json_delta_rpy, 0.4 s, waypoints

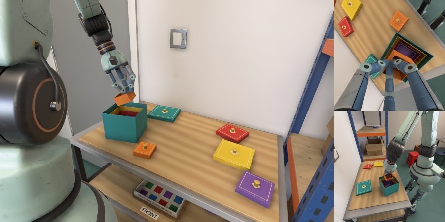R 387 48 200, 7 -41 -91, -11 90 -41, 0, tips 0 -9 146, 6 4 146, -6 4 146. Base. Camera -174 -293 417, 86 28 -43, 32 -95 3

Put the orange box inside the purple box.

{"arm": {"position": {"x": -1.8, "y": 1.9, "z": -70.1}, "rotation": {"roll": -0.5, "pitch": 0.1, "yaw": 0.0}, "thumb": {"thumb_x": 0.0, "thumb_y": 10.1, "thumb_z": -5.6}, "index": {"index_x": -10.0, "index_y": -10.0, "index_z": -7.0}, "middle": {"middle_x": 11.0, "middle_y": -7.0, "middle_z": -7.0}}}
